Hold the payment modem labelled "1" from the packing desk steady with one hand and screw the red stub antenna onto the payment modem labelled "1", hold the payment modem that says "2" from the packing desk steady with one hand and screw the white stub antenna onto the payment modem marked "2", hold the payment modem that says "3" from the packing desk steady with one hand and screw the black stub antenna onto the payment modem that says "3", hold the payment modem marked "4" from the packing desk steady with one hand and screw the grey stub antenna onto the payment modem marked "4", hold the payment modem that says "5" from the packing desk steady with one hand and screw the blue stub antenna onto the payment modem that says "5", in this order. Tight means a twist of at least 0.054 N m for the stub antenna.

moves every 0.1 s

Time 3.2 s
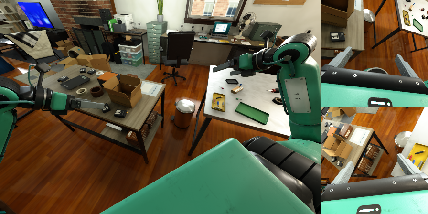C547 R574564369459565564591530528110e640598291 L435576326559564549580466450110e361603244 E474546

R500499498 L500499499
E507499
R499499499 E527498
E555496
E587494
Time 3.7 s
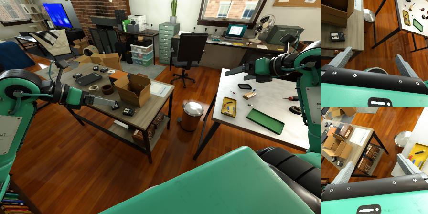C546 R592564357468565569594530515110e647598272 L448576334565564541572466440110e365603263 E482545

E615492
E638491
E654490
E661489
L498499499 E659489
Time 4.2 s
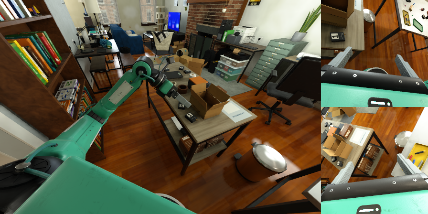C543 R655565257525565572578530446110e636599157 L535577340575564485510466406110e426604347 E525543

E648490
E629491
E603493
E572495
hold
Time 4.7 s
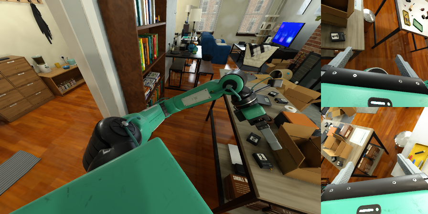C541 R644566163561565545534530411110e571600092 L592578300553564445455466417110e506605368 E560540

hold
hold
hold
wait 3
E495500
E477500
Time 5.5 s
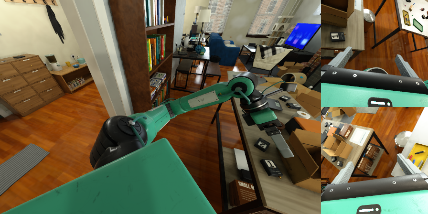C540 R642566159563565543531530410110e567600090 L594578297551564443453466419110e510605367 E562540

E447500
E413500
E383500
E363500
E356500
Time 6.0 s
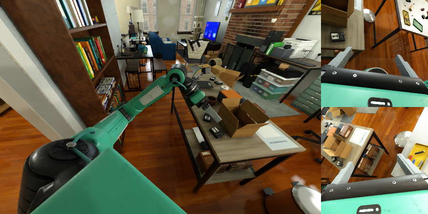C540 R657566241532565569573530438110e628600144 L546578335573564477501466406110e438605353 E531540

E362500
E381500
E412500
E448500
hold
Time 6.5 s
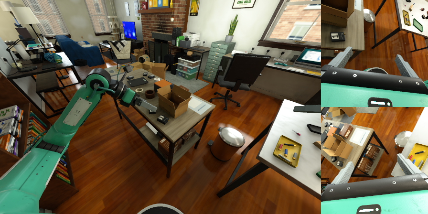C541 R630566318493565576594530483110e653600219 L486578344575564517548466419110e383605305 E501540

hold
hold
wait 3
R499498498
R499494498e500494500 L499495499e500496500
R499486499e500487500 L499487499e500488500
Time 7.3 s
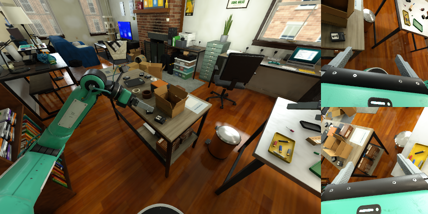C541 R628566320492565576594530485110e653600222 L484578344574564518549466420110e382605303 E500540

R499479499e501479501 L499479499e500481500
R499474499e502475502 L499474499e501477502
R499473499e502474502 L499473499e501476503
R499475499e501476501 L499476499e501478501
R499476499e501477500 L499477498e500479500
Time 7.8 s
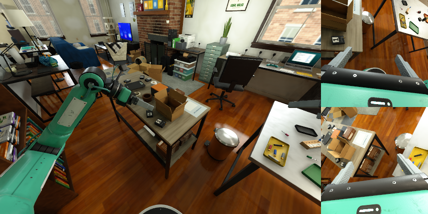C541 R628564320492565576594530485110e654599223 L484576344574564518549466420110e382604304 E500540

R499477499e500478500 L499478498e500479500
R499478498e500478500 L499478499e500479500
R499479498e500479499 L499479499e500480499
R499483499e499482498 L499483499e499482497
R499490499e498488498 L499490499e499489497
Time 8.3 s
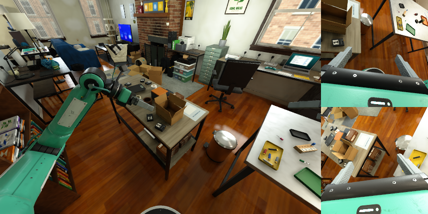C541 R628565320492565576594530485110e654599222 L484577344574564518549466420110e382605303 E500540

hold
hold
hold
hold
hold
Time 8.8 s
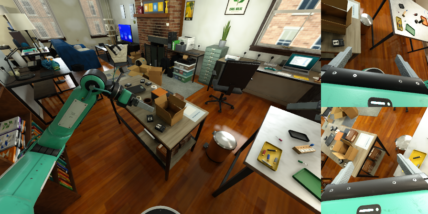C541 R628566320492565576594530485110e653600222 L484578344574564518549466420110e382605303 E500540

B501502495
B503505482
B507510465
B510515450
B512518440
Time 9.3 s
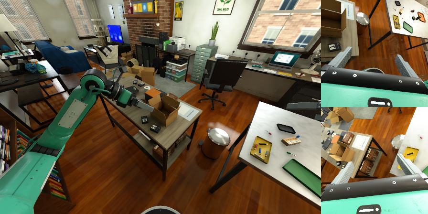C540 R628566321492565576594530485110e653600222 L484578344574564519549466420110e382605303 E500540

L498500499 B514520435
B514520435
R499499499 B512517441
B509513452
B506510467
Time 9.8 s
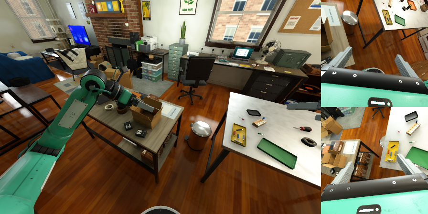C541 R628566320492565576594530485110e653600220 L484578344574564518549466420110e383605305 E500540

B503505485
hold
hold
hold
R499503502503500501460 L497503501501502500470
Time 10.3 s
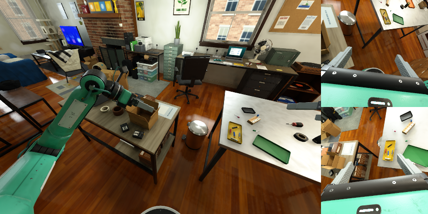C541 R628566320492565576594530485110e653600222 L484578344574564518549466420110e382605303 E500540

R498507507506500501460 L494508503502504501500
R497515514510501503460 L489515507503507501500
R497522520513502504460 L486522511504511501500
R496531526515502505462 L481531515506515502500
R496537531515502506500 L477537518508518503500
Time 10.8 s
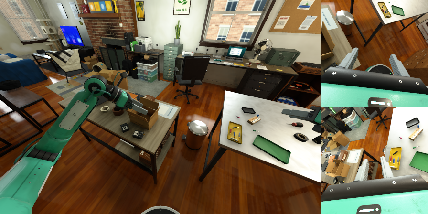C540 R627577330490549587592538489024e645615218 L478588349575565510536473411080e379609298 E500540

R497542533510502505500 L475541520509520503500
R497545533503502504500 L474542522509521504500
R497548532494502504500 L474543522509521504500
R498549531486503503500 L474543522509521504500
R499548528478503501500 L475543520509520503500
